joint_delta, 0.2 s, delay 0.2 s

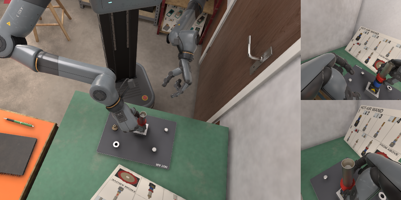R joints 23 56 -54 120 27 -47 85, 519 -75 126, -6 51 -86, 99 -4 -9, 18, tips 15 22 123, 25 69 125, 6 45 63, -13 42 57. L joints -18 43 -36 135 -5 -35 96, 433 80 167, 23 -75 -61, -95 -30 0, 28, tips 17 -16 123, 26 -76 125, 6 -44 74, -13 -40 66. Torso joints 695. Camera 744 -187 864, -37 22 -90, 33 94 10

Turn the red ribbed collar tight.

R416286500483147143859485t505513497i499487496m500500500r500501500 L499499500499499501500499t500500500i500500500m500500500r500500500
